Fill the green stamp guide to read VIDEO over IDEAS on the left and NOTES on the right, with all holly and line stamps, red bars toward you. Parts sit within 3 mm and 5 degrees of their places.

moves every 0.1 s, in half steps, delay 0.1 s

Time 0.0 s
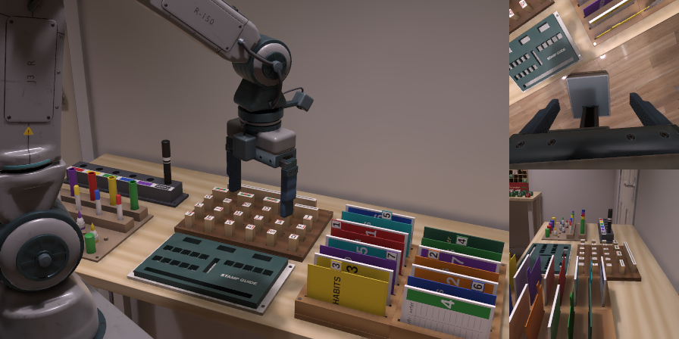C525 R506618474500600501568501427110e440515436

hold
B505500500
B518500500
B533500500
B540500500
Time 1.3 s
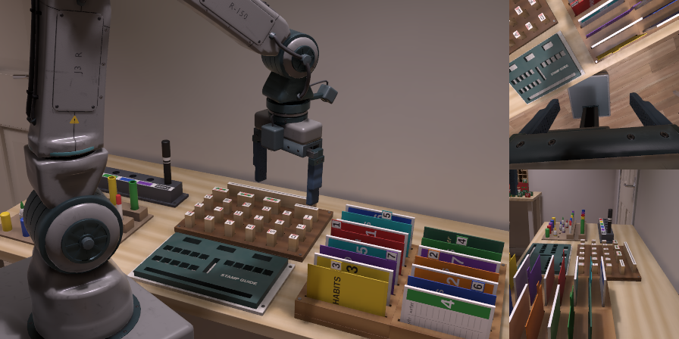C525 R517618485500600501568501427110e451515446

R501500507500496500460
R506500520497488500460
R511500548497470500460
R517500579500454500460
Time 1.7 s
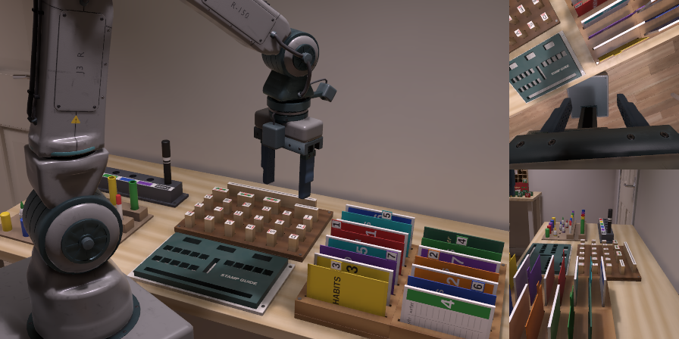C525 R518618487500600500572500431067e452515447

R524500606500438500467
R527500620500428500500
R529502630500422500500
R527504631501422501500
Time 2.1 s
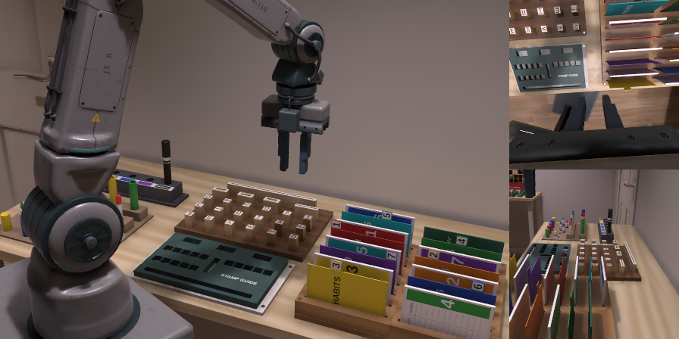C525 R522618508500600500595500468025e461517456

R529510630500422500500
R529522630500422500500
R529546630500422500500
R530570631501422501500
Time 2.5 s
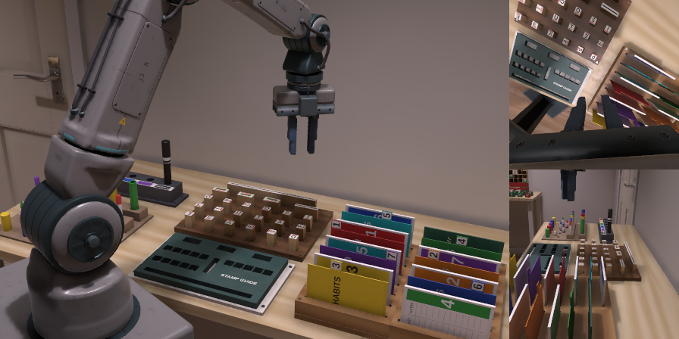C525 R528621535500600499597500522025e475526470

R530596631503422500500
R529616630503422500500
R527630626501424499500
R527634620501428499500
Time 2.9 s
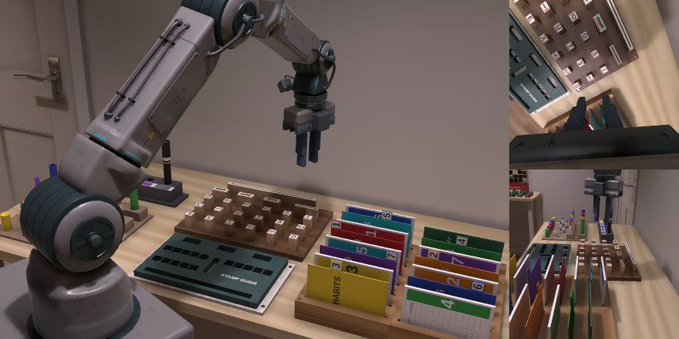C525 R533640561499600500572501570025e490544489

R523626596501444499500
R516610566501460499500
R507582535501478499500
R506558514
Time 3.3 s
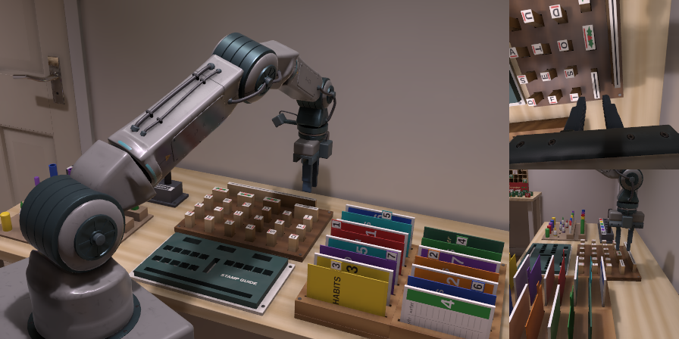C525 R537664578500600499542501591025e499571505

R503532503
R501516499
R500504500
hold
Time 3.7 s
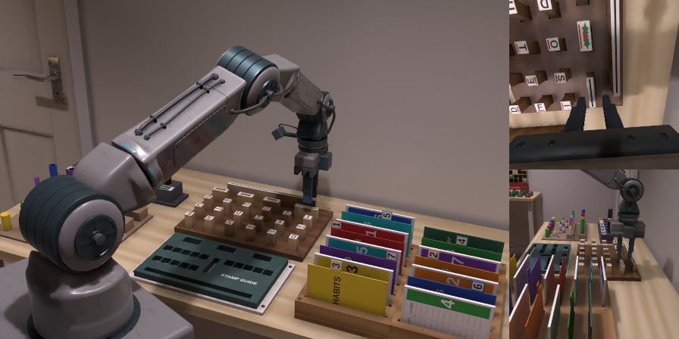C525 R537670579500600500541500591025e500577507

hold
R493510499501500501500
R486524497
R486538497501500501500
R494542500
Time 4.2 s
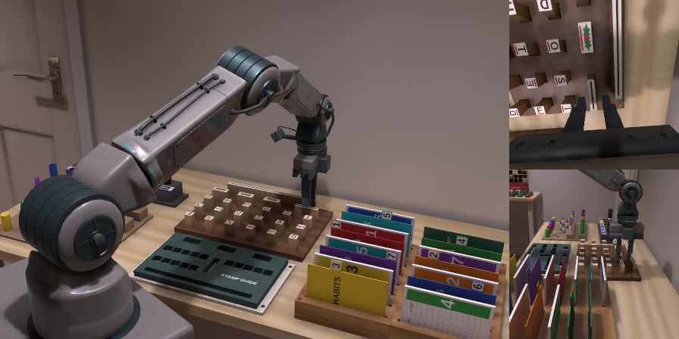C525 R536672579500600500541500591025e500577507

R500536500
R500526500
R500512500
R500504500501500499482
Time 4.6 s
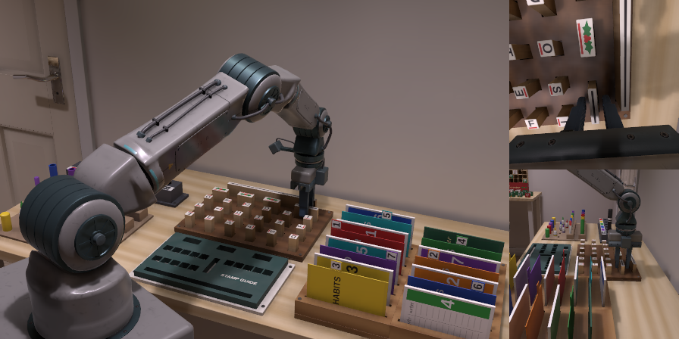C525 R535680579499600501541500591025e501581508

hold
hold
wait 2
R500496500
R500488500
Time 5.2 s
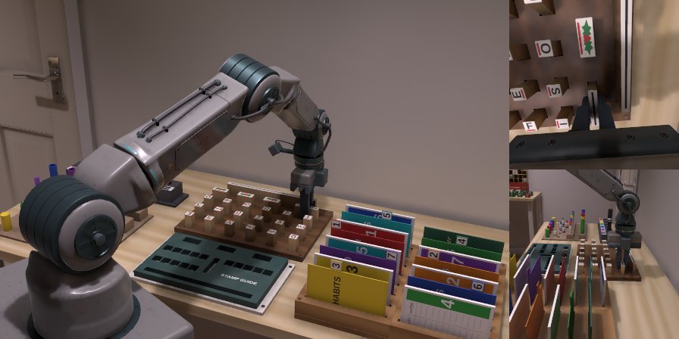C525 R535680579500600501541499591011e501580508

R500468500
R499452499
R494442494500504500500
R484444484499512501500
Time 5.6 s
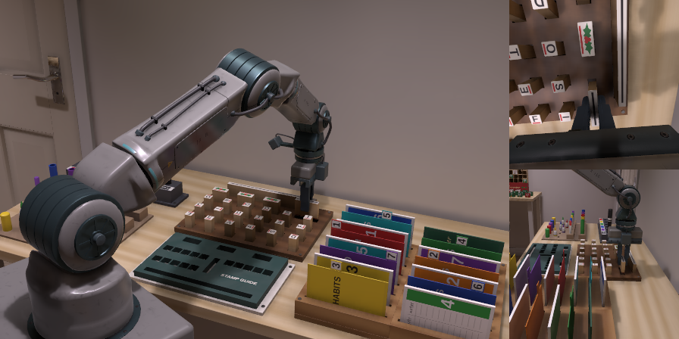C525 R535675579500600501541499591011e500577507

R465458465499528501500
R442476442500546500500
R422490422500564500500
R411496411499574501500
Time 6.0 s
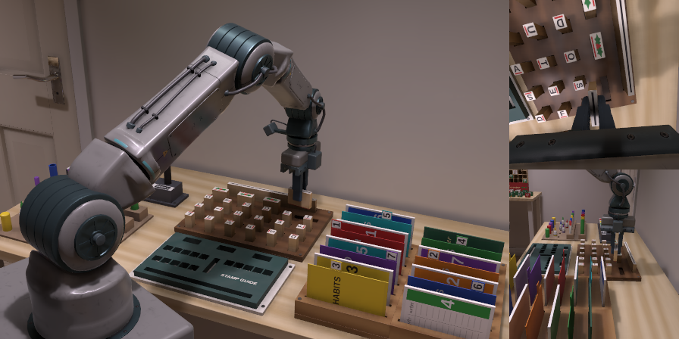C525 R529667573500600501557499582011e496564503

R406500407499576501500
R405502406499578501500
R404500404499578501500
R404500404499578501500
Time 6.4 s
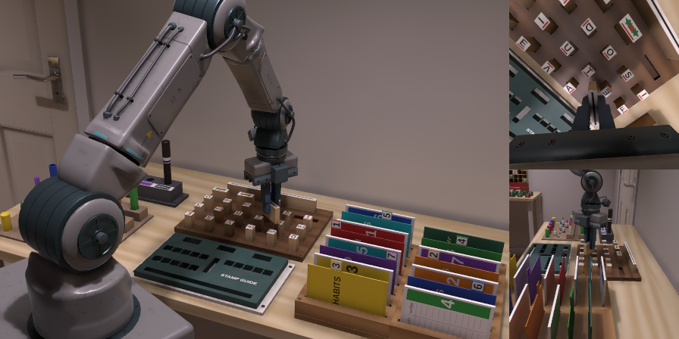C525 R511666555500600501590499543011e484546496

R405500406499578501500
R406502407499578501500
R415504415499570501500
R428508428499560501500
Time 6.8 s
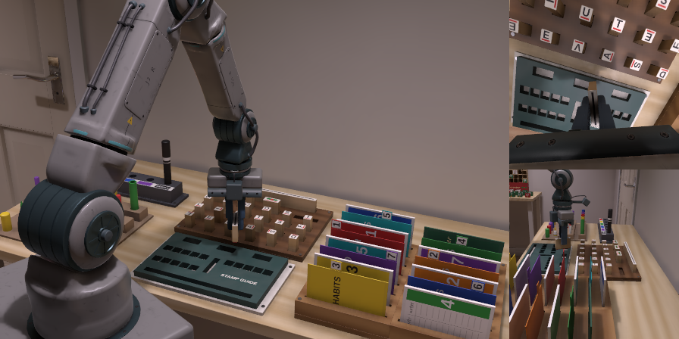C525 R492666536500600501600500490011e470534491

R452518452499540501500
R474530475500522500500
R491538492500508500500
R497536497
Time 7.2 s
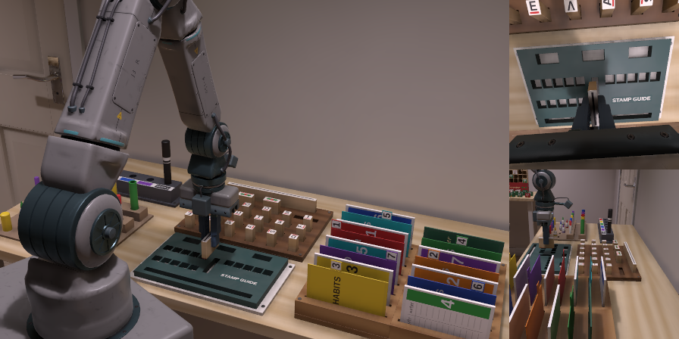C525 R481670525500600501592500460011e464532491

R500524500
R500514500
hold
hold
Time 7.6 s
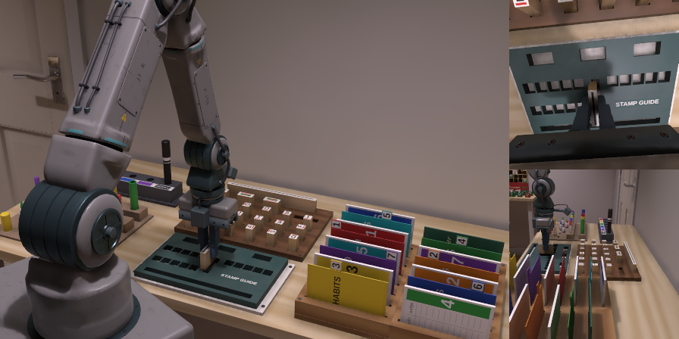C525 R481675525500600501591500459011e465535495

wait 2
R504500499
R507500499
R507504499
R503506500
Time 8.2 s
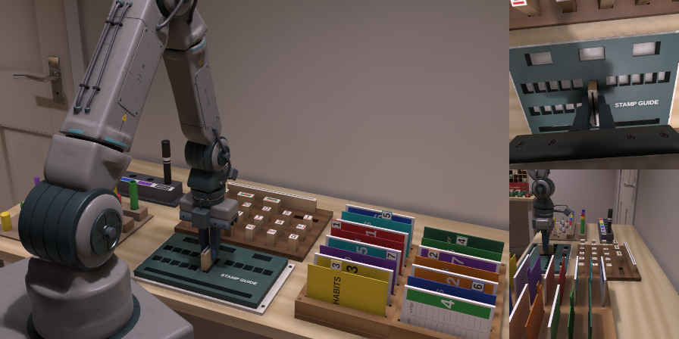C525 R482675525500600501591500459011e466535495

R500508500
R500510500
R500510500
R500510500
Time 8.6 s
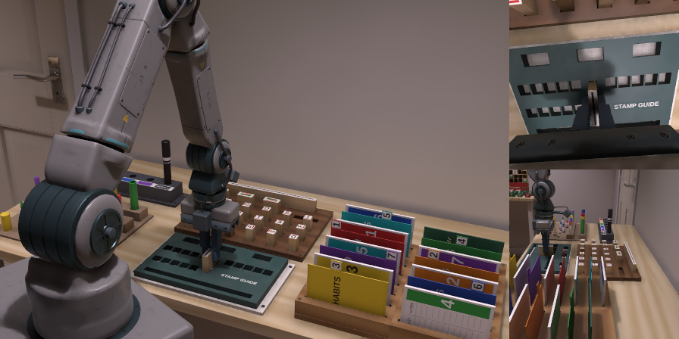C525 R482677524500600501591500459011e467536496

R500510500
R499510499
R500506500
hold
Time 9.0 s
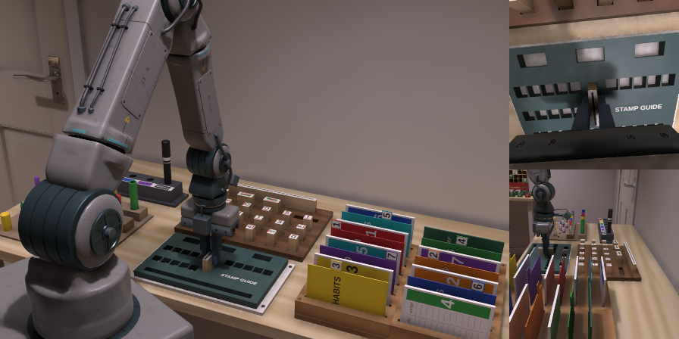C525 R482679525500600501591500459011e468538497

hold
hold
R500500500500500500510
R500500500500500500509
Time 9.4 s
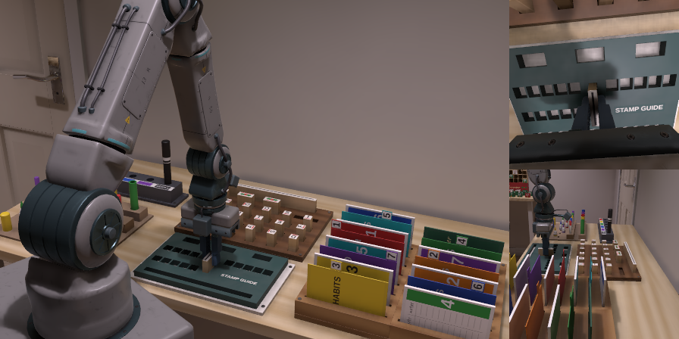C525 R482680525500600501591500459012e468538497

hold
hold
R500496500
R500490500
R500478500
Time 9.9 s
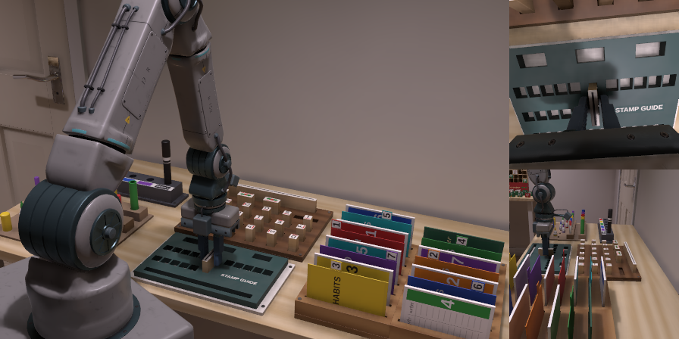C525 R482679525500600501591500459020e468538497

R500462500
R501458507500512500500
R504468521500528500500
R511484542500554500511
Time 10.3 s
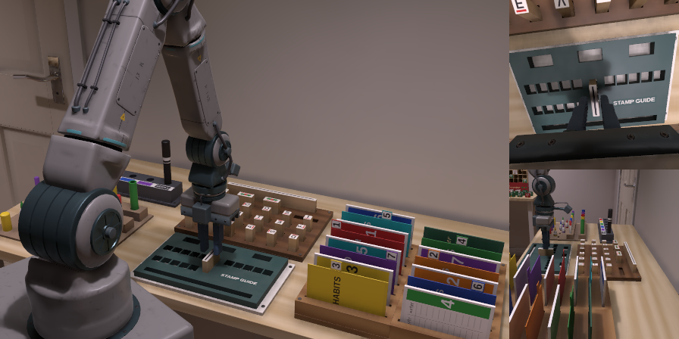C525 R482672526500600501589500455020e465534493

R517494562499580501500
R519498578500600500500
R520500585500610500500
R520502588500612500500
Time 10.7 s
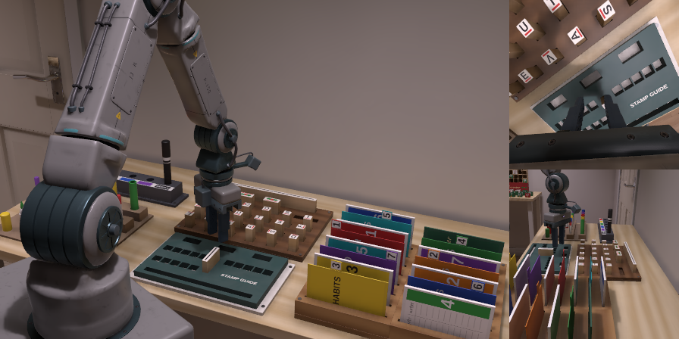C525 R485671539500600501551501414031e460536498

R521504586500612500500
R520506579501602499500e458548557
R516510564501586499500
R510512544500560500500
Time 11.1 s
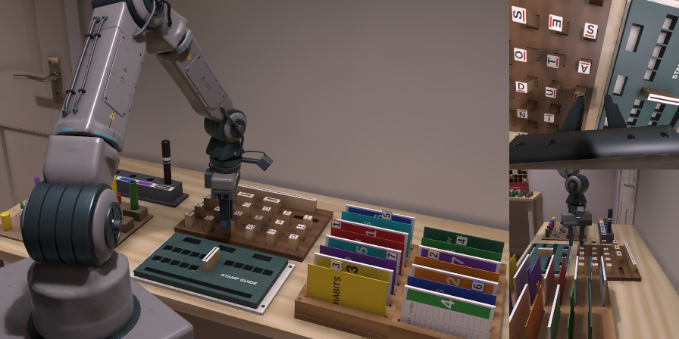C525 R489672555500600501480501402031e452545510

R507510524500532500500
R504504510501512499500
hold
hold
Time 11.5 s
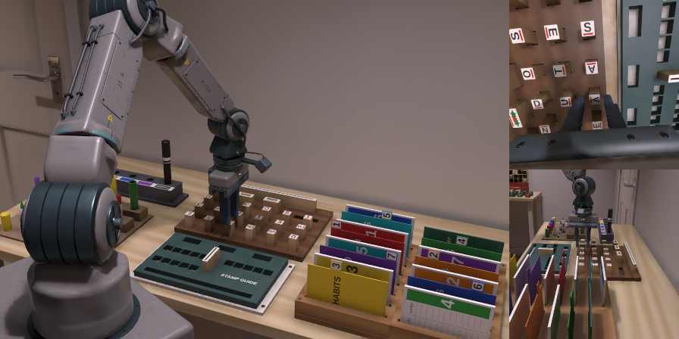C525 R490673560500600501459501409031e449550515

hold
hold
R499508499
R499516499
R500526500
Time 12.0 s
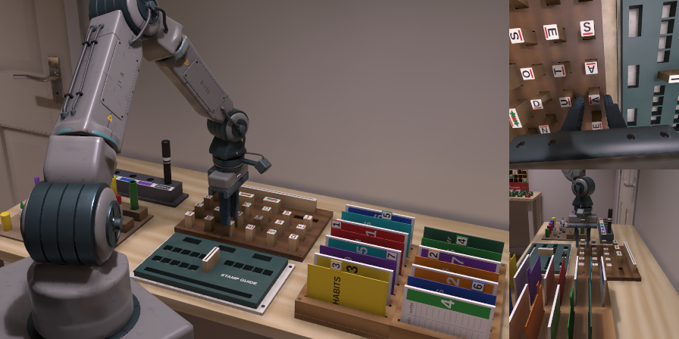C525 R490674560500600501459501409031e449550515

R500530500
R500528500
R500518500
R501508499
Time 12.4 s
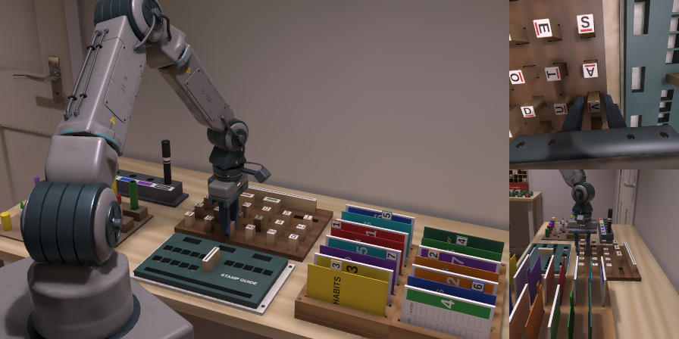C525 R490680560500600501459501409031e450554517

R501504499500500500479
hold
hold
hold
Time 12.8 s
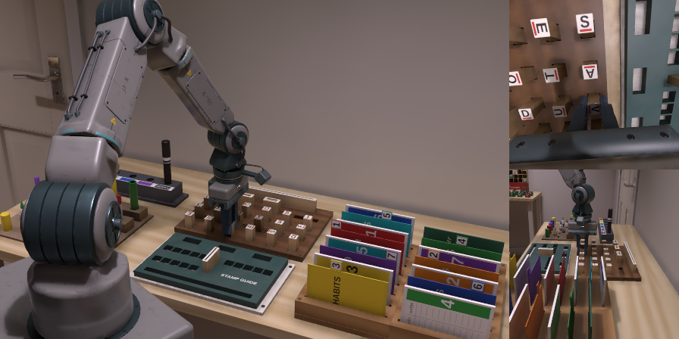C525 R490680560500600501459501409017e451554518

R500498500
R500494500
R500486500
R500470500
R500454500
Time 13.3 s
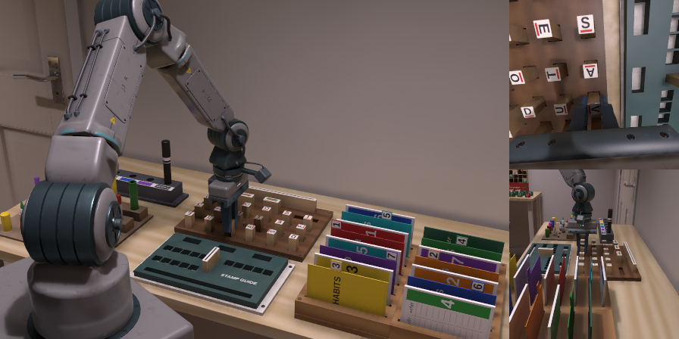C525 R490679560500600501460501409017e450554517

R497442497499494501500
R493444496499482501500
R483458492500456500500
R475478486500430500500
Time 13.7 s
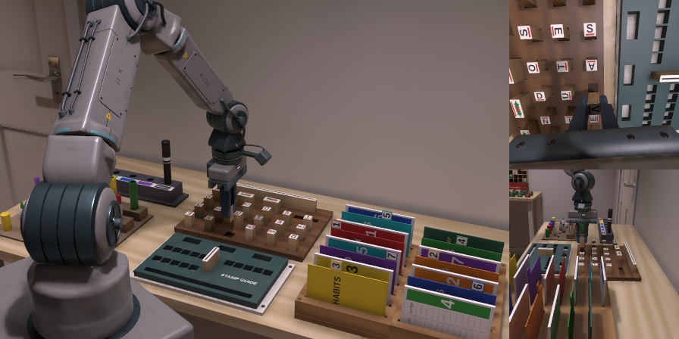C525 R489668559500600501467501406017e449548513

R466492480500406500500
R462498479499392501500
R458498477500386500500
R458498477500384500500
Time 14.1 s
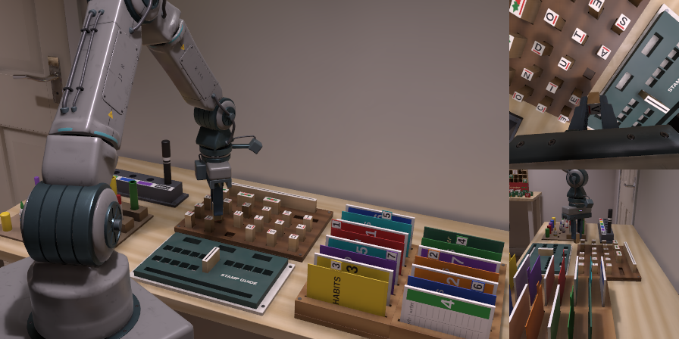C525 R482666555500600501532501405017e451541507

R458500477500384500500
R459500476499384501500
R457500475499384501500
R458500477500384500500
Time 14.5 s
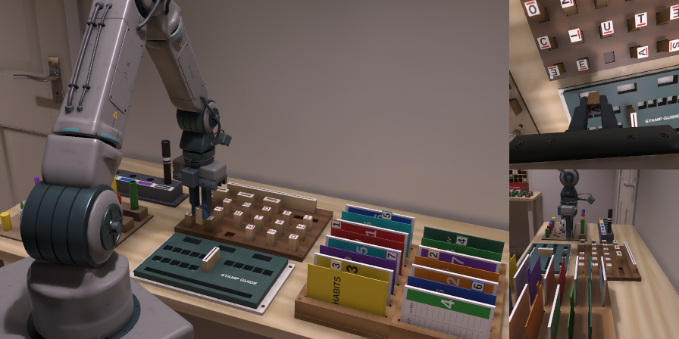C525 R473666551500600500591500458017e455537501

R458500477500384500500
R458500477500384500500
R459500476499384501500
R459500476499386501500
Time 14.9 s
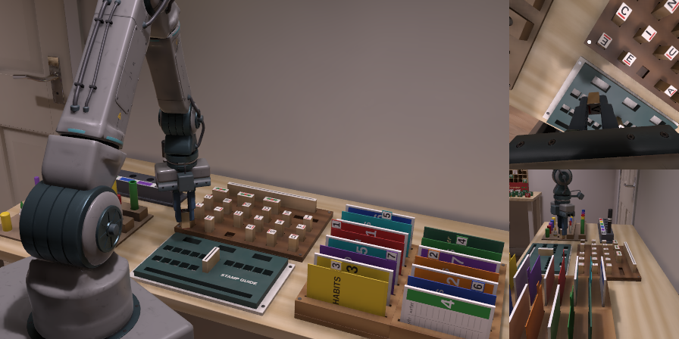C525 R465666546500600500593500537017e458534497

R462502479501396501500e507494487
R467508482501412501500e504498493
R477518489500440500500e504508507
R489530494500466500500
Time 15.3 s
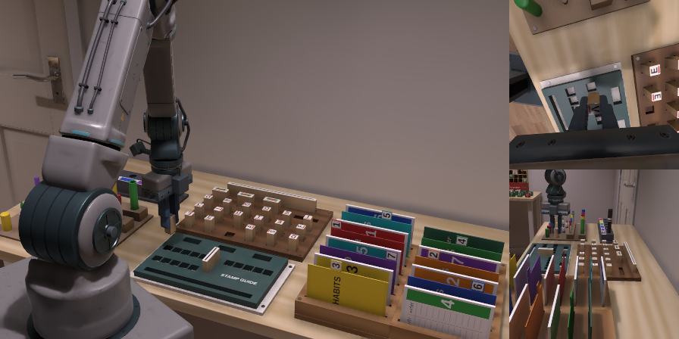C525 R458667542499600501549500587017e460533495

R496536499
R497536497
R500526500500500500500
R501516499
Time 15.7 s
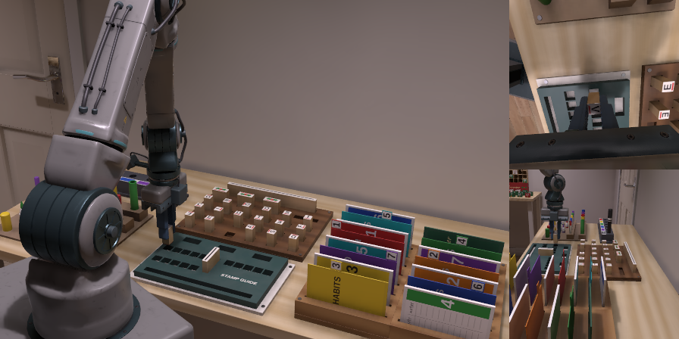C525 R457674541499600501541500591017e461537499

hold
hold
hold
R500502500
R500504500
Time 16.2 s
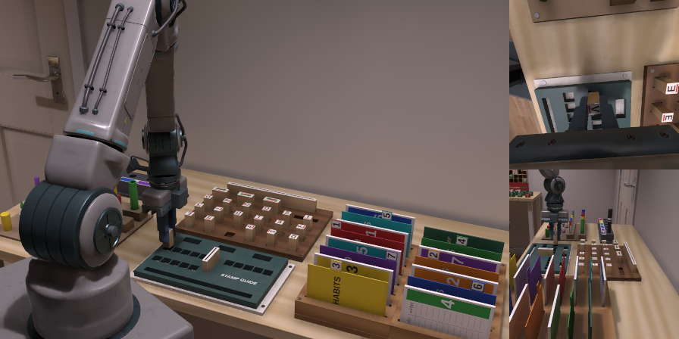C525 R457675541499600501541500591017e461538500

R500508500
R500510500
R500512500
R500512500
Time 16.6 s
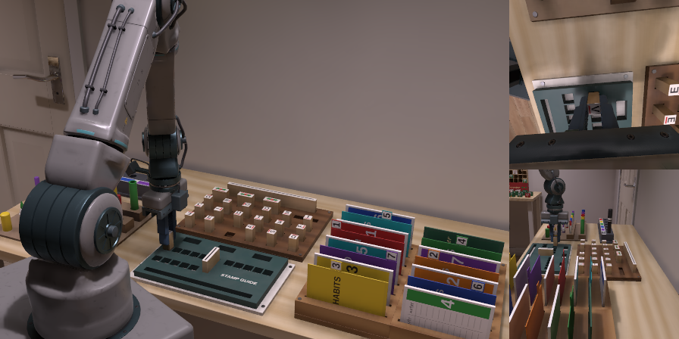C525 R457677541499600500541500591017e461539501

R500510500
R501510499
R501508499
hold
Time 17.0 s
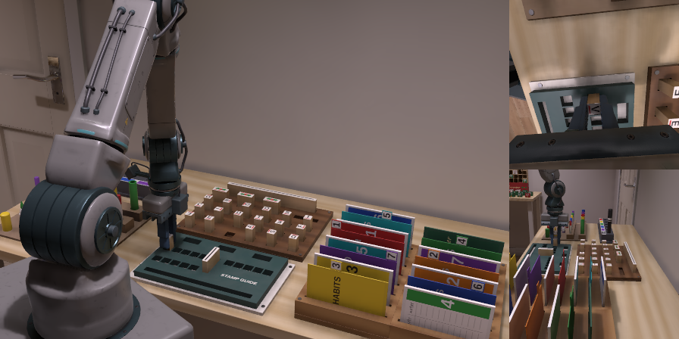C525 R457679541499600501541500591017e461541503

hold
hold
R500500500500500500510
R500500500500500500509
hold
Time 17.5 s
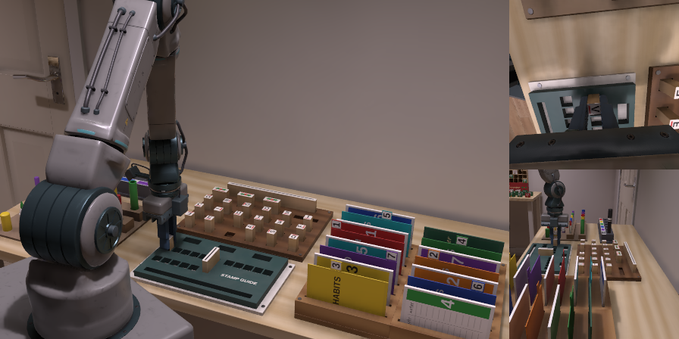C525 R457679541499600501541500591026e461541503

hold
R500496500
R500490500
R500476500
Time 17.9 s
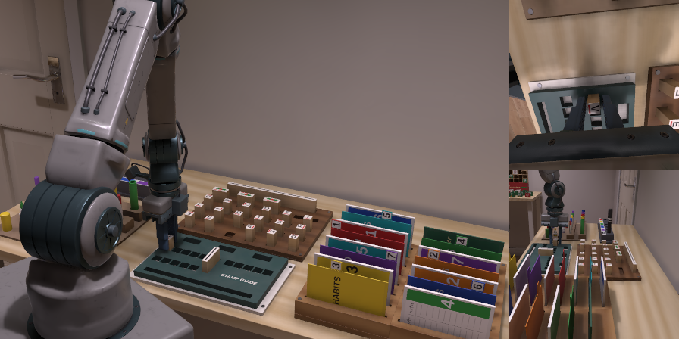C525 R457679541499600501541500591026e461541503

R501462499
R507458507500512500500
R517468520500530500500
R531482542500554500505
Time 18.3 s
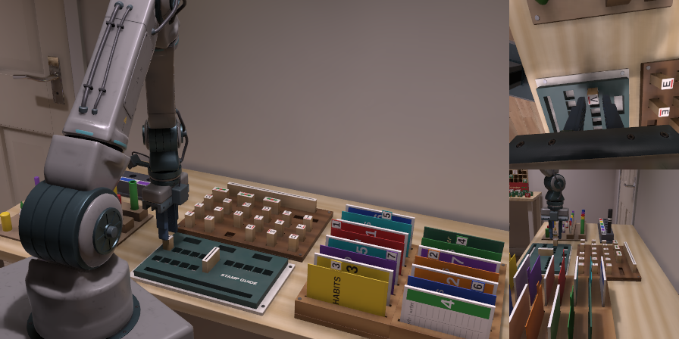C525 R458672542499600501546500589026e461537499

R547494564500580500500
R558500578500600500500
R564500583500610500500
R564502583500612500500
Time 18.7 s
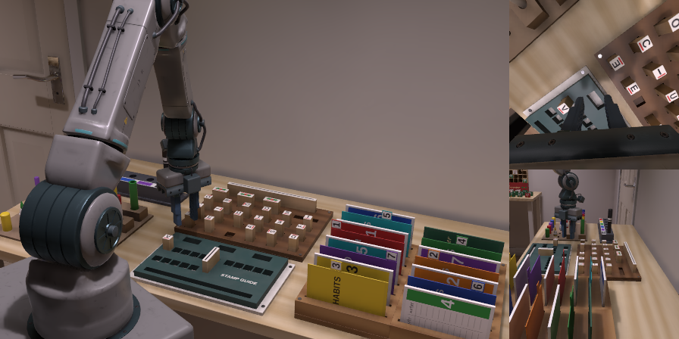C525 R467671555499600501587500550031e461540502

R562502585500610500500
R558506578500600500500
R548510565500584500500
R534512542501558499500
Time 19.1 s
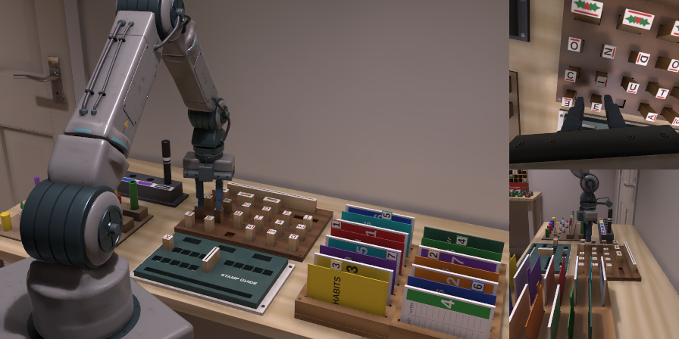C525 R479671571499600500598501479031e460549511

R517510523501532499500
R506506508501512499500
hold
R501500501500500500500
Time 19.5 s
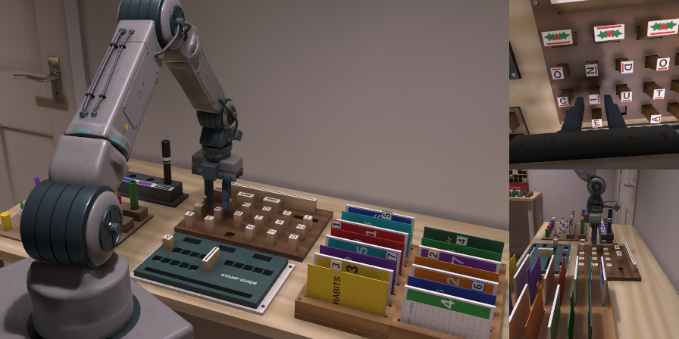C525 R482673576500600501591501459031e460554515

hold
hold
R501508499
R500516497
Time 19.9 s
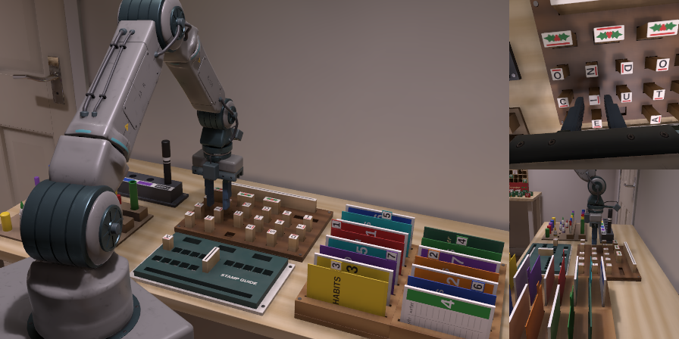C525 R482673576499600501591501459031e460554515

R501526499
R500530500
R500526500
R499518499
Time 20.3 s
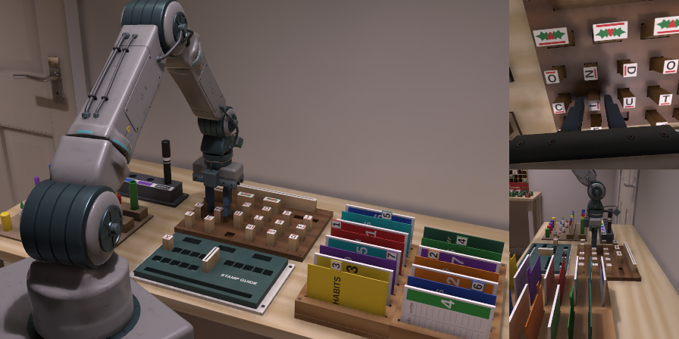C525 R483679576500600501591501459031e461557517

R499508499
R500504500500500500479
hold
R500500500
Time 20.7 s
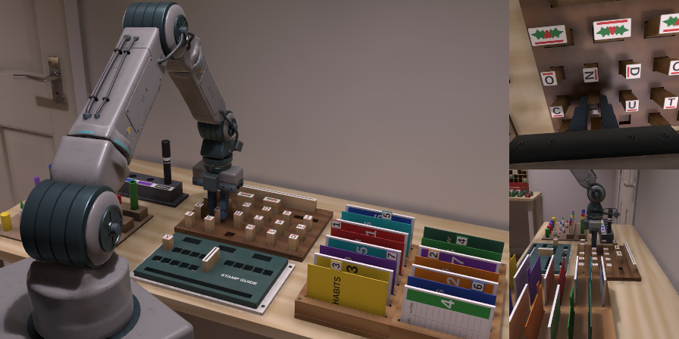C525 R482680576500600501591501459017e461558518

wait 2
R500494500
R500486500
R500468500
R499454499500502500500
